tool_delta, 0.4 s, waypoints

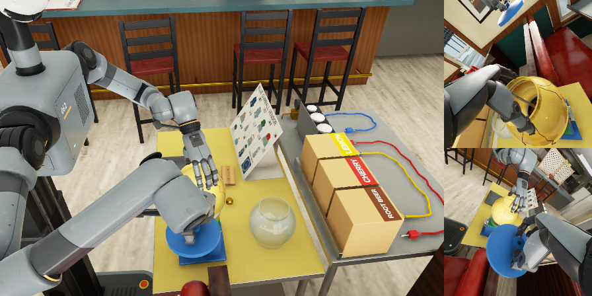R -57 609 472, -1 100 0, 20 0 98, 14, tips 16 25 108, 26 67 110, 6 45 64, -14 43 56. L -74 722 761, 3 100 -3, -47 4 88, 96, tips 17 16 121, 29 -108 123, 6 -108 123, -18 -106 120. Base. Camera 1077, 0 63 78, 100 -1 0

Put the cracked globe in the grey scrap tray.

R500500499500500500486t505520492i498478486m500500500r500500501 L500501501500501500494t500463505i498518505m500507501r500503500 B500500500
